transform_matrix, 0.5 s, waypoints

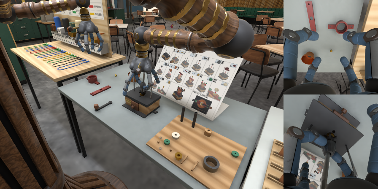R 520 13 909, 0 0 -100, 21 98 0, 31, tips 0 -26 162, 115 0 177, -10 24 162, -120 0 176. L 500 461 1049, 0 0 -100, -71 71 0, 88, tips 0 54 179, 54 0 179, 0 -54 179, -53 0 179. Base. Camera -72 -517 1343, 64 57 -52, 67 -74 0
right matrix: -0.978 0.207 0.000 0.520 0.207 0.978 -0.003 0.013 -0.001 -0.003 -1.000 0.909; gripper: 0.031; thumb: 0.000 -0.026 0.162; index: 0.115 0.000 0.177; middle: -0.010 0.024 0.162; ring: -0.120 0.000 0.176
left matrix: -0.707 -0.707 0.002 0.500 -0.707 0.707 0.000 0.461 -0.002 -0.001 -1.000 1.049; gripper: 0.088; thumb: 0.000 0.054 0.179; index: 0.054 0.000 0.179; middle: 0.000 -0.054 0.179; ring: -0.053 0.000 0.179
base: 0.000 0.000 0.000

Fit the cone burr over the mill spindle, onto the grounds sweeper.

right matrix: -0.979 0.204 -0.001 0.521 0.204 0.979 -0.004 0.012 0.001 -0.004 -1.000 0.913; gripper: 0.016; thumb: 0.000 -0.017 0.157; middle: -0.007 0.010 0.152
left matrix: -0.707 -0.707 0.002 0.500 -0.707 0.707 0.001 0.461 -0.002 -0.001 -1.000 1.049; index: 0.053 0.000 0.179; ring: -0.054 0.000 0.179
